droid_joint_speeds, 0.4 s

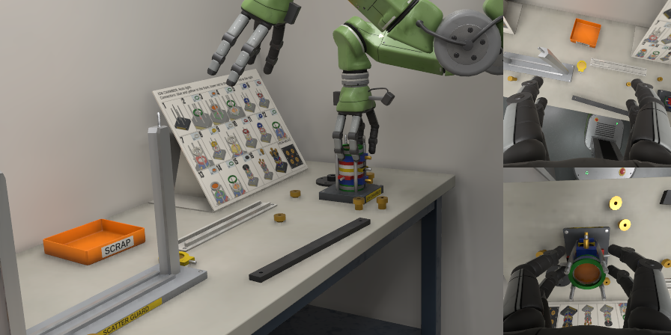R joints -9 -9 46 65 134 128 53, 485 -134 107, -1 0 -100, 0 100 0, 63, tips 18 -39 147, 18 39 147, -18 39 147, -18 -40 147. L joints 21 -35 81 90 134 137 -150, 469 321 348, 47 8 -88, 17 -99 0, 126, tips 18 74 147, 18 -74 147, -18 -74 147, -18 74 147. Torso joints 844. Base. Camera -246 1350 478, 55 -80 -23, -83 -56 -5

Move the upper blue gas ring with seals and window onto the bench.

[0.00, 0.01, -0.03, -0.01, 0.02, -0.03, 0.02, 0.78, 0.000, 0.042, 0.000, 0.000, -0.039, 0.000, 0.000, -0.004, 0.001, 0.000, 0.005, -0.002, 0.00, 0.01, 0.00, -0.01, 0.00, 0.00, 0.00, 0.00, 0.000, 0.000, 0.000, 0.000, 0.000, 0.000, 0.000, 0.000, 0.000, 0.000, 0.000, 0.000, 0.000, 0.000, 0.000, 0.000]
